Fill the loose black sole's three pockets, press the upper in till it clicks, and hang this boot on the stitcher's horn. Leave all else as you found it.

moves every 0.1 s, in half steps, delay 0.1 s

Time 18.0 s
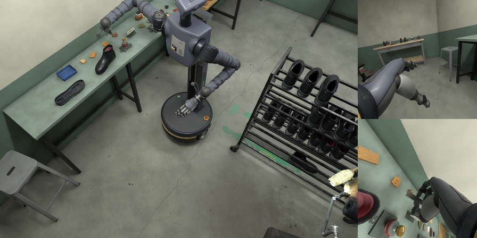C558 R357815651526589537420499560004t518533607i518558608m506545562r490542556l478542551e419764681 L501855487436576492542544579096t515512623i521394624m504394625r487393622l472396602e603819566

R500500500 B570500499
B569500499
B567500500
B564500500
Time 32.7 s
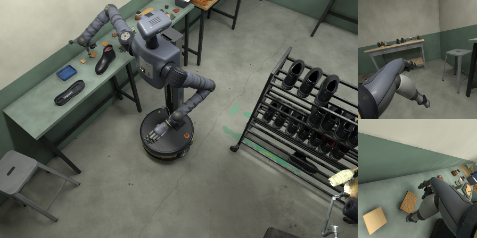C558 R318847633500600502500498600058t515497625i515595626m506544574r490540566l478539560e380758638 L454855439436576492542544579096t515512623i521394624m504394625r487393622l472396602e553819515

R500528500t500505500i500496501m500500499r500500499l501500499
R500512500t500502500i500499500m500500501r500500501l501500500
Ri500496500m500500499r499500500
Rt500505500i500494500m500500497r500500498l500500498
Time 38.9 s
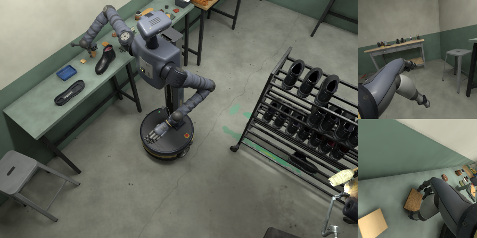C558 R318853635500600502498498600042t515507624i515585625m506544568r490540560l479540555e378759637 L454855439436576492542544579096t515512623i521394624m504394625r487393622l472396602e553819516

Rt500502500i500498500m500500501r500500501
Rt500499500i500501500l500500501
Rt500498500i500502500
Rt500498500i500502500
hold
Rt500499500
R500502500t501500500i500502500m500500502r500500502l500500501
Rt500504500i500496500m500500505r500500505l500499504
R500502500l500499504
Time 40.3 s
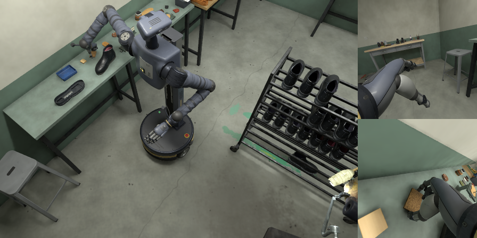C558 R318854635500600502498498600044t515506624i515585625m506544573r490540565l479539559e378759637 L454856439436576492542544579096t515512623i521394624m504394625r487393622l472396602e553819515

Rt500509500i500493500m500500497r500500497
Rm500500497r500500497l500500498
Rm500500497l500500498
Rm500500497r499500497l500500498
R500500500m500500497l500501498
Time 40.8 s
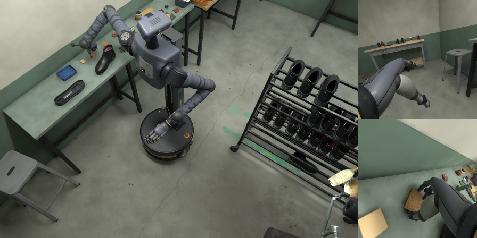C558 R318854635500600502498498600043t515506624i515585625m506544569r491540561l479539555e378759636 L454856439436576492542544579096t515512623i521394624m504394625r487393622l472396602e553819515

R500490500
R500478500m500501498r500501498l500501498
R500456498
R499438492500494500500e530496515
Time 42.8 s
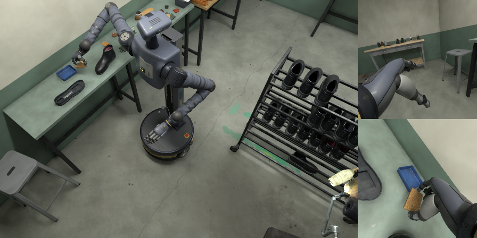C558 R311833580499600501401498510043t515507624i515585625m506545565r490542557l478541552e381755638 L454855439436576492542544579096t515512623i521394624m504394625r487393622l472396602e553819515

R491512423498442500500
R491510423500444500500
R490510425500444500500
R490510425500442500500
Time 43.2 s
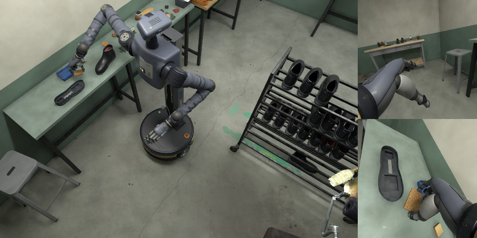C558 R309835563499600500405499468043t515507624i515585625m506545565r490542557l478541552e374756634 L454855439436576492542544579096t515512623i521394624m504394625r487393622l472396602e553819515

R490510427498444502500
R492510430498448502500t502508500i500492500
R492512442500456500500
R493514454500464500500
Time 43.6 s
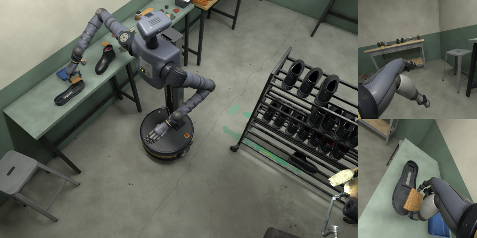C558 R307838547499600499426498433043t515507624i515585625m506545565r490542557l478541552e365760628 L454855439436576492542544579096t515512623i521394624m504394625r487393622l472396602e553819515

R496516473500476500500
R500518488
R501512496500496502500
Rt499508500
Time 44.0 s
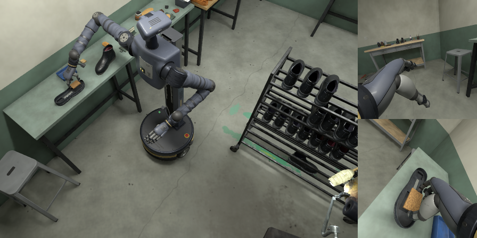C558 R306841540499600499440499420043t516507624i515585625m506545565r490542557l478541552e360763623 L454856439436576492542544579096t515512623i521394624m504394625r487393622l472396602e553819515

R500502500
hold
hold
hold
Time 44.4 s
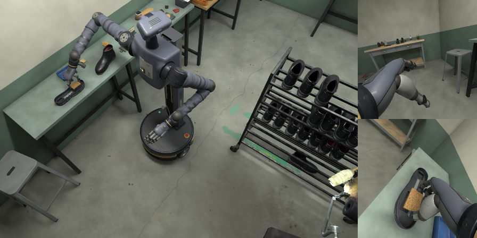C558 R306842540499600498440498420043t515507624i515585625m506545565r490542557l478541552e360764623 L454855439436576492542544579096t515512623i521394624m504394625r487393622l472396602e553819515

R498504500t500498500i500504500m500500506r500498505l501498505
R498510502500498500500
R498514502m500500506r500499504l500499504
R498510502m500499505r500500502l500500502
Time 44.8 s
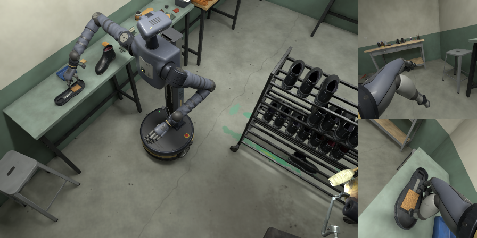C558 R306843540499600498441498419037t515511624i515582625m506545569r490541561l479540555e359764623 L454855439436576492542544579096t515512623i521394624m504394625r487393622l472396602e553819515

Rr500500502l500500502
hold
Rr500500502l500500502
R497502495r500500502
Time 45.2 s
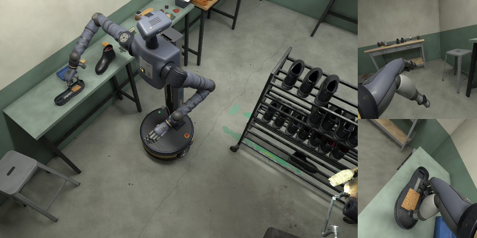C558 R305844540499600498441498419039t515510624i515583625m506544574r490541564l478540558e359764622 L454855439436576492542544579096t515512623i521394624m504394625r487393622l472396602e553819515

R492506488
R490514486
R490520486
R493520491
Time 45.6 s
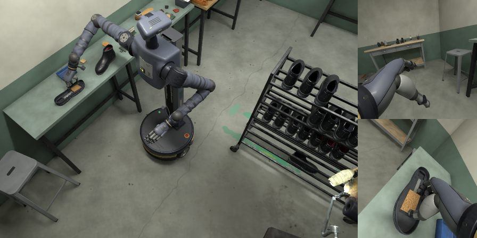C558 R304846538499600498441498419039t515510624i515583625m506544574r490541565l478540559e358766621 L454855439436576492542544579096t515512623i521394624m504394625r487393622l472396602e553819515

R499516496
R504510503
R505504507
R505500509
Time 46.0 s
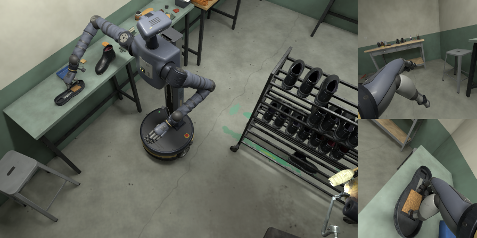C558 R304849538499600498441498419039t515510624i515583625m506544574r490541565l478540559e356767619 L454855439436576492542544579096t515512623i521394624m504394625r487393622l472396602e553819515

R505500507
R505500507
R507500507
R507500507
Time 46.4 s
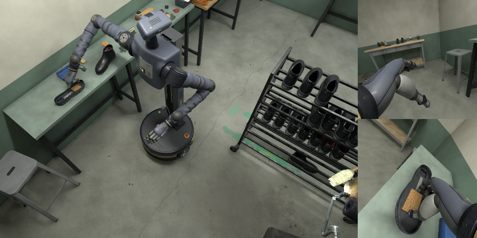C558 R305849539499600498441498419037t515511624i515583625m506544574r490541565l478540559e357766620 L454856439436576492542544579096t515512623i521394624m504394625r487393622l472396602e553819515

R507500507
R505494507
R503484505t499497500
R500478500
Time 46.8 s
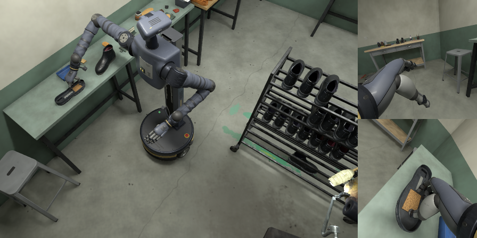C558 R306849541499600499441498419038t515511624i515583625m506544574r490541565l478540559e358765621 L454856439436576492542544579096t515512623i521394624m504394625r487393622l472396602e553819515

R500480498t500499500
R500488500t500501500
R500494500t500501500
hold
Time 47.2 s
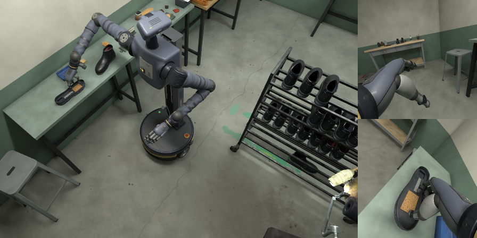C558 R306845541499600498441498419038t515510624i515583625m506544574r490541565l478540559e359764622 L454856439436576492542544579096t515512623i521394624m504394625r487393622l472396602e553819515

R500498500
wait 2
R500490500
R499480504500502500500t500502500i500497500
R499470520500512500500t500504500i500495500m500500499
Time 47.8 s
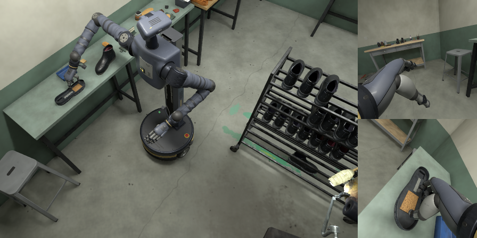C558 R306844541499600498441498419038t515510624i515583625m506544574r490541565l478540559e359764623 L454855439436576492542544579096t515512623i521394624m504394625r487393622l472396602e553819515

R500468538500522500500t500502500i500498500m500500501
R498478560500536500500t500504500i500496500m500500499
R497494579500548498500t500499500i500501500m500500501
R495500590500554498500t500499500
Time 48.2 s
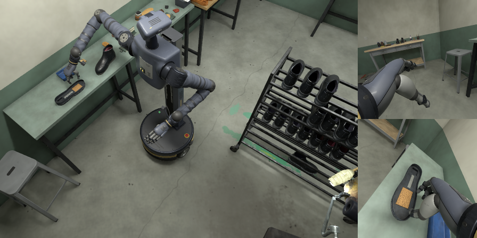C558 R305839549498600499429498430033t515513624i515580625m506544574r490541565l478540559e365760627 L454856439436576492542544579096t515512623i521394624m504394625r487393622l472396602e553819515

R494500594500556500500e545482532
R496500595500556500500
R496502597500558500500
R496502597500558500500
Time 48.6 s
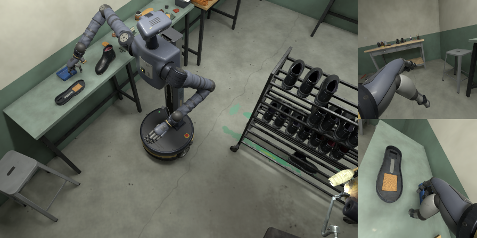C558 R304839569498600499407498464034t515513624i515580625m506544575r490541565l478540559e374755634 L454855439436576492542544579096t515512623i521394624m504394625r487393622l472396602e553819516

R494502594500558500500
R494504594502558498500
R494504594502556498500
R495504592500554500500
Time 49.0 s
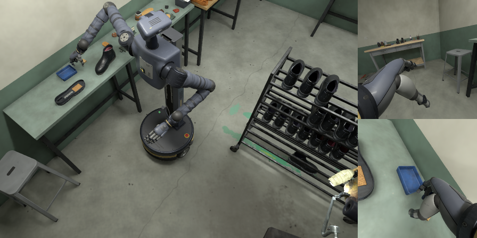C558 R303839589498600500400498506035t515512624i515580625m506544575r490541565l478540559e380753637 L454855439436576492542544579096t515512623i521394624m504394625r487393622l472396602e553819516

R496504586500552500500
R496504572500544500500
R496506558502536500500e502508502
R498510538502524500500
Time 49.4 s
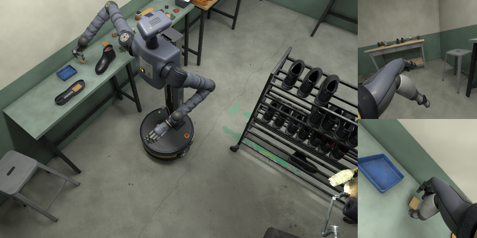C558 R302840608499600500410499543035t515512624i515581625m506544575r490541565l478540559e383752638 L454855439436576492542544579096t515512623i521394624m504394625r487393622l472396602e553819516

R499510520500512500500
R500506510
R500502502500502500500
R500500500
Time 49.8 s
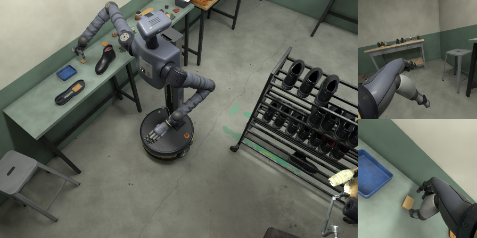C558 R302842614499600500415499553035t515512624i515581625m506544575r490541565l478540559e383753639 L454856439436576492542544579096t515512623i521394624m504394625r487393622l472396602e553819516

hold
hold
R500510500
R500524500
R500540498
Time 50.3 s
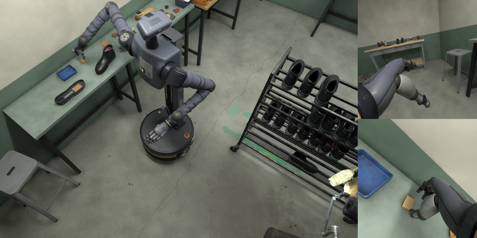C558 R302843614498600500416498554035t515512624i515581625m506544575r490541565l478540559e382754638 L454855439436576492542544579096t515512623i521394624m504394625r487393622l472396602e553819516

R500548498
R500540500
R500528500
hold
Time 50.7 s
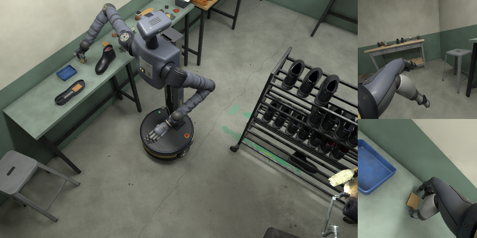C558 R302852614499600500416499554035t515512624i515581625m506544575r490541565l478540559e378756636 L454855439436576492542544579096t515512623i521394624m504394625r487393622l472396602e553819516

R502504500
hold
Rt500509500i500492500
Rt500503500i500497500m500500499
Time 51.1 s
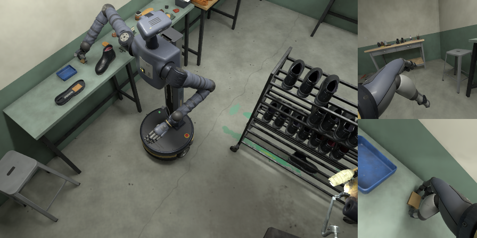C558 R302853614499600500416498554034t515513624i515580625m506544575r490541565l478540559e377756636 L454855439436576492542544579096t515512623i521394624m504394625r487393622l472396602e553819516

Rt501507499i501493499m500500497r500500498l501500499
Rt500504500i500495500m500500499r500500501l501499501
Rm500500501
Rt500500501i499500500
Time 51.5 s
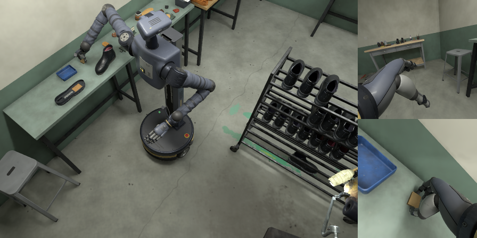C558 R302853614499600500416498554025t515519624i515574625m506544573r490540565l479539559e377756636 L454855439436576492542544579096t515512623i521394624m504394625r487393622l472396602e553819516

Rt500504499i500496499m500500499r500500499l500500499
Rt501506499i501494499m500500497r500500497l500500497
Rt500508498i501492499l501500497
Rm500500497r500500497l501500497
Rm500500497r500500497l501500497
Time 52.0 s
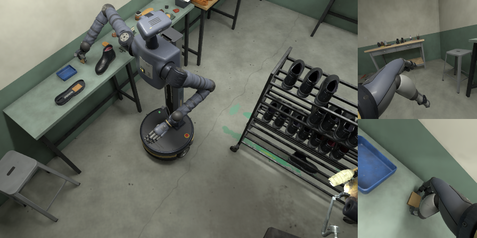C558 R302853614499600500416499554023t515520624i515573625m506543571r490540563l479539557e377756636 L454855439436576492542544579096t515512623i521394624m504394625r487393622l472396602e553819516

Rm500500497
Rm500500497r500500497l500500498
R500494498
R500484498m500500497r500501498l500501498
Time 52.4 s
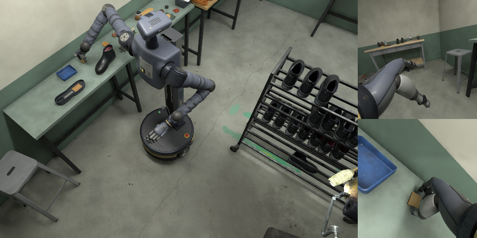C558 R302853614499600500416499554023t515520624i515573625m506544568r491540560l479539554e377756636 L454855439436576492542544579096t515512623i521394624m504394625r487393622l472396602e553819516

R500466498
R501446496500498500500
R495440471502488500500m500501499r499501499l500501499
R488454429502470502500
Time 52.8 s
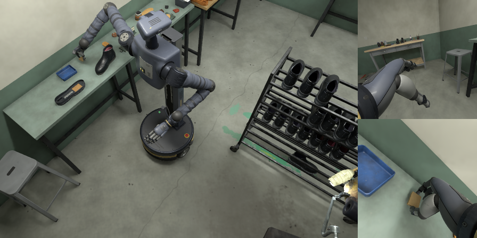C558 R302845613498600501415498552023t515520624i515573625m506544565r491541559l479540553e380754637 L454855439436576492542544579096t515512623i521394624m504394625r487393622l472396602e553819516

R483474396502456502500e483512493
R480488379501450504500
R478496375501448504500
R478498375499446504500
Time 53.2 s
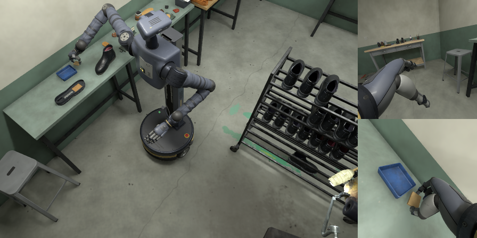C558 R298839590496600501403496522024t515520624i515573625m506545565r490542558l479541552e377756636 L454856439436576492542544579096t515512623i521394624m504394625r487393622l472396602e553819515

R478496375499446504500
R480496375499448506500
R480498375497448506500
R478498377497446506500
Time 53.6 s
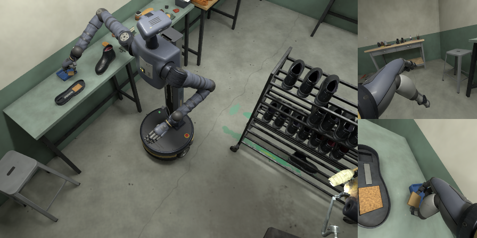C558 R293839563492600499402492483024t515520624i515573625m506545565r490542558l479541552e367760629 L454855439436576492542544579096t515512623i521394624m504394625r487393622l472396602e553819515

R478500377497446504500
R478500377497448504500
R478500379497448506500
R479498381497450506500
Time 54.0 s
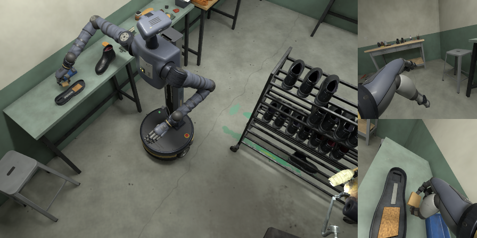C558 R289839536491599494416489446024t515520624i515573625m506545565r490542558l479541552e356767618 L454855439436576492542544579096t515512623i521394624m504394625r487393622l472396602e553819515

R481500393497454504500
R484502412497462504500e466518439
R490508441497474504500e475506455
R495512471498486502500e488506476
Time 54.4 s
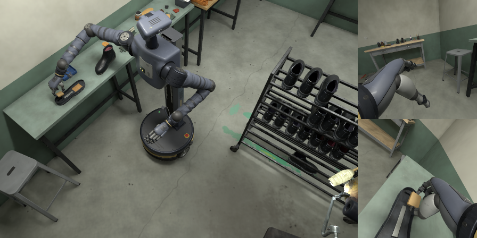C558 R285840513492599489438486422024t515520624i515573625m506545565r490542558l479541552e345772602 L454856439436576492542544579096t515512623i521394624m504394625r487393622l472396602e553819516

R497512491
R500508500
R500504500
hold
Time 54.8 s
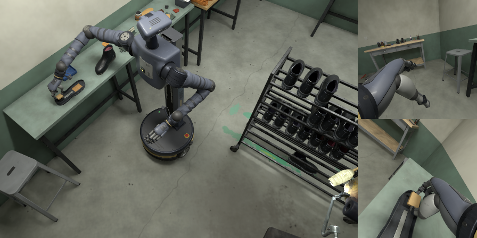C558 R284842512492599488440486421024t515520624i515573625m506545565r490542558l479541552e345774600 L454855439436576492542544579096t515512623i521394624m504394625r487393622l472396602e553819516

hold
hold
R500504500
R500510500498500498500
R498520498
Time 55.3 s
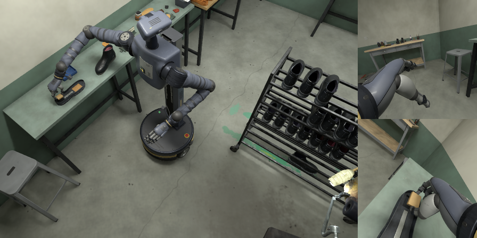C558 R284842512492599488440486421024t515520624i515573625m506545565r490542558l479541552e345774600 L454855439436576492542544579096t515512623i521394624m504394625r487393622l472396602e553819516

R498528498
R498524498
R498514498
R500508498
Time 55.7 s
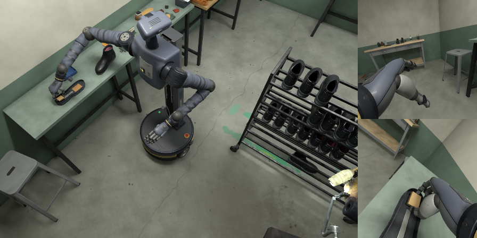C558 R284847512493599488440486421024t515520624i515573625m506545565r490542558l479541552e344775599 L454856439436576492542544579096t515512623i521394624m504394625r487393622l472396602e553819516

hold
hold
hold
R498502500
R498506500500502500500
